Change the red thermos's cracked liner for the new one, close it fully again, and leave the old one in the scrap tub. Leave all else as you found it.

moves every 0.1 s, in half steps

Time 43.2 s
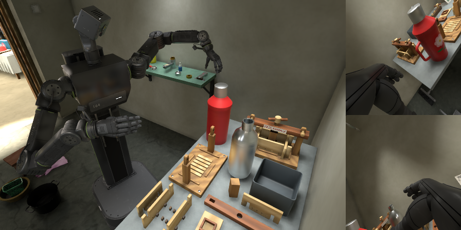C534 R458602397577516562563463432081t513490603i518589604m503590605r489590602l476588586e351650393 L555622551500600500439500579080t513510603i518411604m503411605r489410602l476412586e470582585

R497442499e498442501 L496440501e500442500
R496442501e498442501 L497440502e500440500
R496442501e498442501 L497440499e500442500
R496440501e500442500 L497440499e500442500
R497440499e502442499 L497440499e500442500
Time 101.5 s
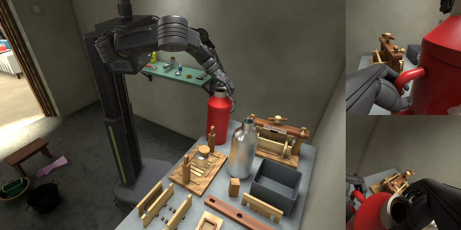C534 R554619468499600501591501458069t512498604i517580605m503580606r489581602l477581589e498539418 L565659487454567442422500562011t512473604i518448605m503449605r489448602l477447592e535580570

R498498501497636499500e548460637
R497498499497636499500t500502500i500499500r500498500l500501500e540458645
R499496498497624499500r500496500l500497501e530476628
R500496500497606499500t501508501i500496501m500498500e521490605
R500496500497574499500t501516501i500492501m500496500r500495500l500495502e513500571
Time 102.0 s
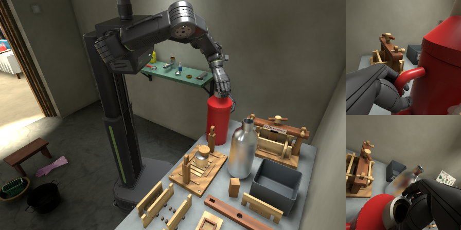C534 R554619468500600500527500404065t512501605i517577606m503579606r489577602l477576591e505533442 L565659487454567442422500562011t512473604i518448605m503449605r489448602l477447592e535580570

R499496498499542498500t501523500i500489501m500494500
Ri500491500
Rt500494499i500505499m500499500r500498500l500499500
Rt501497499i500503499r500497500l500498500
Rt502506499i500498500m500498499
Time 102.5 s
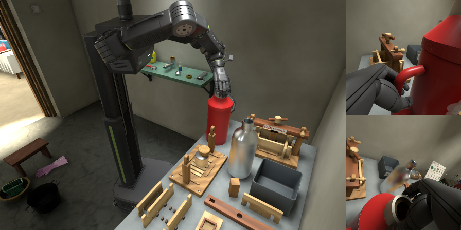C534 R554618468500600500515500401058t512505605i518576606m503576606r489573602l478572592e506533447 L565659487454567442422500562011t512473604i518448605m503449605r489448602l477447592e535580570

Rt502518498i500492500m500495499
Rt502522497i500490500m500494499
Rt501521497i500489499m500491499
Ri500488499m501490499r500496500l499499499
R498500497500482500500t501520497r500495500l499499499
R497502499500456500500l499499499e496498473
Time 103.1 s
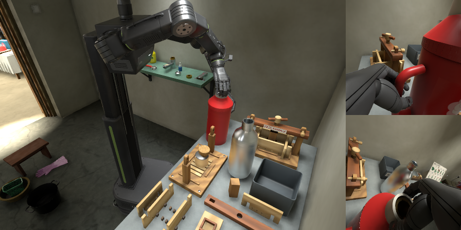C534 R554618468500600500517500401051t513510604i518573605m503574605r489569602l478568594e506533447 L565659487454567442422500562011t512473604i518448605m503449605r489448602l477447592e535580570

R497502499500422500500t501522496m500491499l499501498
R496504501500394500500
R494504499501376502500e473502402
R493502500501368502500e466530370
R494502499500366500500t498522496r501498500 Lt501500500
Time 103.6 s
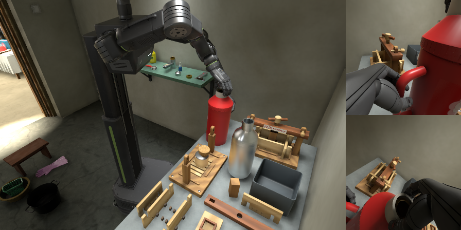C534 R554619469499600500582501442050t515510604i518573605m503573605r489568602l477568592e502531432 L565659487454567442422500562012t512473604i518448605m503449605r489448602l477447592e535580570

R494502499502364499500e452544370
R494502499502364499500e448538385 Lt501499501
R492502498500364500500e448538400
R493502497502374499500e456530426
R495502496502386499500t496522496e469514456
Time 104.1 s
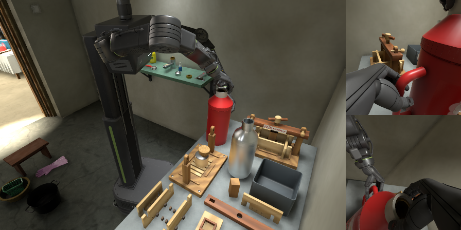C534 R553618469499600499595502531050t515510605i518573605m503573605r490568602l477568592e492538410 L565659487454567442422500562013t513474605i518448605m503449605r489448602l477447592e535580570

R498502497502398499500e483510475 Lt500497499
R502502496502406499500e488542472
R502502496502408499500t496521497m501492500e489590464
R499502496503406501500 Lt500498499
R495502493503394501500
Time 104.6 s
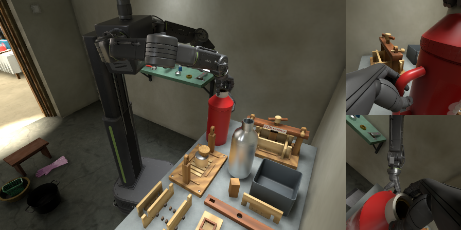C534 R553618468500600498556501583051t513509605i518572605m503573605r490568602l477568592e489548403 L565659487454567442422500562011t513473604i518448605m503449605r489448602l477447592e535580570

R494502495502382503500
R495502496502370503500
R497502499502366503500t497522496r500498500e559556576
R497502499504376502500e561518584 Lt499499500
R497502499502394503500e559492588
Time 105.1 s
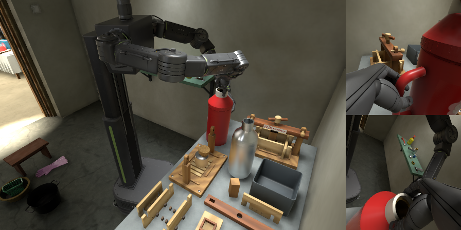C534 R553618468500600500473500596051t513510605i518573605m503574605r490568602l477568592e496562411 L565659487454567442422500562011t513473604i518448605m503449605r489448602l477447592e535580570

R497500499501428502500
R497500499500460500500e528484544
hold
hold
Lt500499500
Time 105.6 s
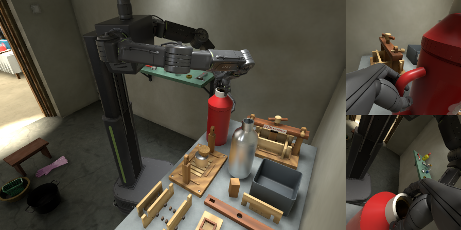C534 R553618468500600501451500587051t512510605i518573605m503574605r490568602l477568592e501559419 L565659487454567442422500562011t512473604i518448605m503449605r489448602l477447592e535580570

hold
Rt499513498i499493500m501494499r500498500
Rt500502500i500499500m500499500r500499500
Rt500499500i500501500m500501500r500501500l500501500
Rt500499500i500502500m500502500r500502500l500502500 Lt500500499
Rt499498500i500502500m500502500r500503500l500503500
Rt499498500i500502500m500502500r500503500l500503500
Rt500491500i500506500m500507500r500509500l500510498 Lt500501500
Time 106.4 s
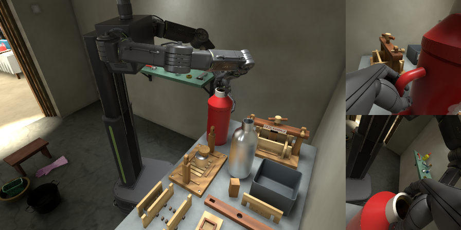C534 R553618468500600500450500587056t512507605i518576605m503577605r489571602l477571592e501559419 L565659487454567442422500562011t512472604i518448605m503449605r489448602l477447592e535580570

Rt500491500i500507500m500508500r500509500l500510498
Ri500504500m500505500
Ri499500500m500499500 Lt500500501
R497498499500508500500m500497500
R497498499500532500500t501500500m500497500
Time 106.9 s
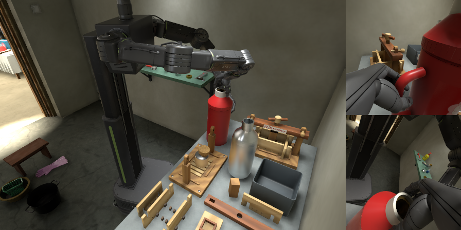C534 R553618468500600500451500587071t512498605i517581605m503582605r489580602l477580590e501559419 L565659487454567442422500562012t512473605i518448605m503449605r489448602l477447592e535580570

R498498501500562500500i500499500
R497498499500594500500
R497498499500618500500e448466429
R497496499500630500500
R497496502502632499500e461414464
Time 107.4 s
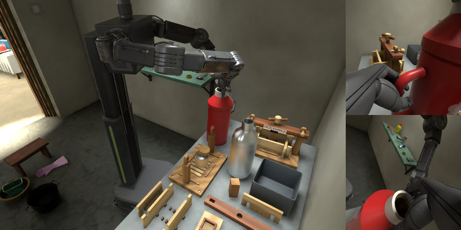C534 R553619468500600498502502600069t513498605i517580605m503580605r489580602l477580590e493554407 L565659487454567442422500562012t512473605i518448605m503449605r489448602l477447592e535580570

R496496505503624498500e479378505
R497496507502614496500
R497496502503594498500e516338603
R496494498503570498500e513382593
R493496497503552501500
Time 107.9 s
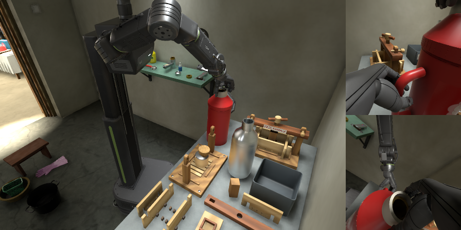C534 R554618468500600499577501564069t513498605i517580605m503580605r489580602l477580590e492526418 L565659487454567442422500562012t512473605i518448605m503449605r489448602l477447592e535580570

R493498500503544501500
R496498501502542499500
R501498497501542497500e497556456
R500498500501550497500e500564461
R500498500500578500500
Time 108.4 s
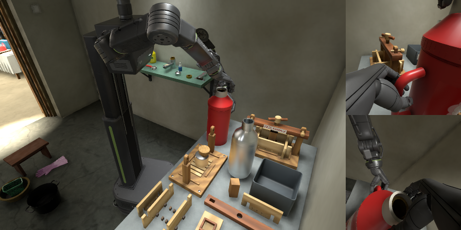C534 R553618468500600499593501538069t513498605i517580605m503580605r489580602l477580590e491532412 L565659486454567442422500562012t512473605i518448605m503449605r489448602l477447592e535580570

R498498501500606500500
R500496500501624497500e542528546
R499496503501632497500e552510576
R499496503499634498500e556486605
R498498504497636499500e554476623
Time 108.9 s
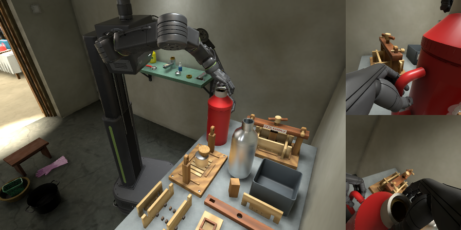C534 R554618468499600501594501467069t513498605i517580605m503580605r489580602l477580590e498537420 L565659487454567442422500562012t512473605i518448605m503449605r489448602l477447592e535580570

R497498502497636499500e544462642
R497498502497632499500t500503500i500496500m500496500r500497500l500498501e534466641 Lt500500499
R497494502497616499500i500497501m500499500e525484617
R498494504499592498500t500499500i500498500r500499500l500499500e518496592
R498496501499558498500t499500500i500499500m500499500r500499500l500499500
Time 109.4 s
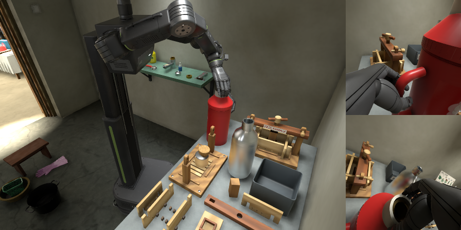C534 R554618468500600500527500404065t513501605i517577606m503579605r489578602l477578591e505532444 L565659487454567442422500562012t513473604i518448605m503449605r489448602l477447592e535580570

Rt500508501i500494500m500497500
R496498498t500502500i500499500m500498500
Rt500503500i500498500r500495500l500499500 Lt500500501
Rt500508500i500496500m500498500r500494500l499498500
Rt501518499i500490500m500495499r500494500l499498500
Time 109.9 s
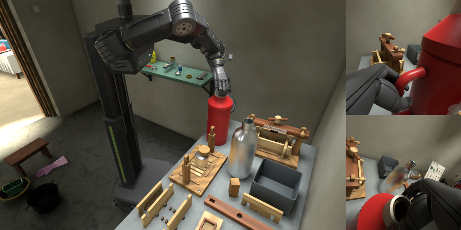C534 R554618469500600500515499401059t513503605i517574605m503576605r489574602l478572592e506532448 L565659487454567442422500562012t512473605i518448605m503449605r489448602l477447592e535580570

Rt501520499i500489500m500494500l499500499
Rt501519498i500488499m500493499r500497500l499500499
Rt501519498i500486499m500494500r500496500l499498499
R498500497501492502500m500494499r500496500
R498502497501470502500t500519497e499504477
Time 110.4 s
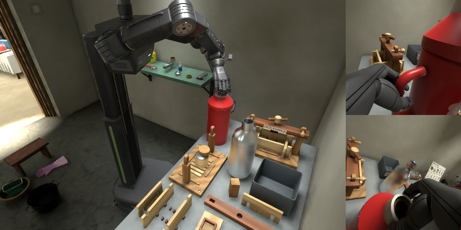C534 R554618469500600500517500401051t514508605i518571606m503572605r489567602l477567593e505532447 L565659487454567442422500562012t512473605i518448605m503449605r489448602l477447592e535580570

R496502498500440500500
R496504498500408500500
R494504499500384500500e477488421 Lt500499499
R493504500501370502500e471518381
R493502500500366500500e464536364
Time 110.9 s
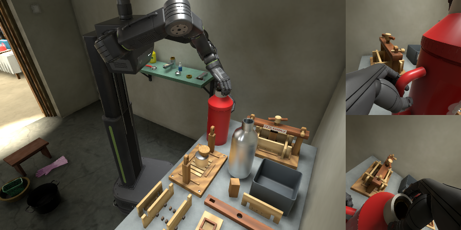C534 R554618469499600500576500435051t515507605i518571605m503571605r489567602l476568592e502530435 L565659487454567442422500562012t512473604i518448605m503449605r489448602l477447592e535580570

R494502499502364499500
R493502497502364499500e449536380
R492502498500362500500t497520498m501496500e446534394
R492502498500366500500e450536410
R492502496500380500500e461528437 Lt501498500
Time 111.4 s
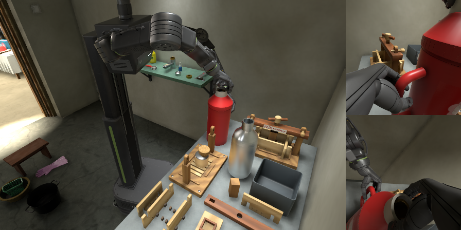C534 R553618469499600499597501523051t514508605i518572605m503572605r489567602l476568592e493536412 L565659487454567442422500562012t512474604i518448605m503449605r489448602l477447592e535580570

R494502495503394501500e476512465
R495504496503404501500e489500488
R498502497502410499500t498518498i499485499m501493500r500497500
R499502498502412499500
R498502497502408499500
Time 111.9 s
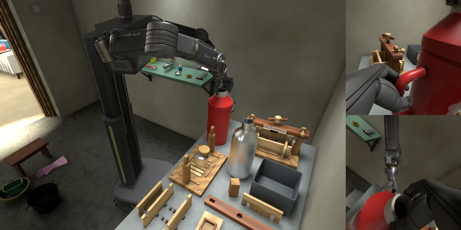C534 R553618469500600498563501578051t513508605i517572605m504572605r489566602l476568592e489541406 L565659487454567442422500562011t513473604i518448605m503449605r489448602l477447592e535580570

R495502493503394501500 Lt499499500
R495502493502380503500e528598520
R495502496502368503500e548576552
R494502499502366503500
R494504499504380502500e558528581
